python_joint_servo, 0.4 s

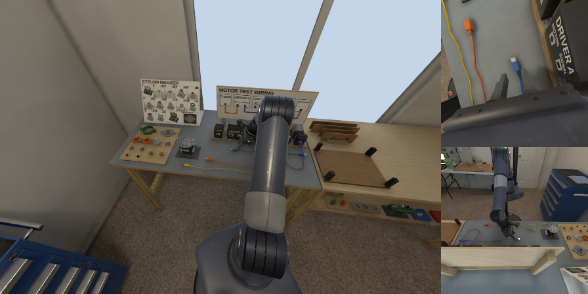R joints 30 63 62 30 59 -110, 596 -200 61, 20 38 -90, 89 -45 1, 31. Torso joints 538. Base. Camera 16 126 762, 63 -23 -74, -33 -94 0
arm.servo_j([0.525, 1.103, 1.090, 0.523, 1.031, -1.920])
arm.gripper.move(0.031)
torso.move(0.538)
base.move(0.000, 0.000, 0.000)

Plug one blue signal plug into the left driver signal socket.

arm.servo_j([0.521, 1.115, 1.078, 0.519, 1.040, -1.940])
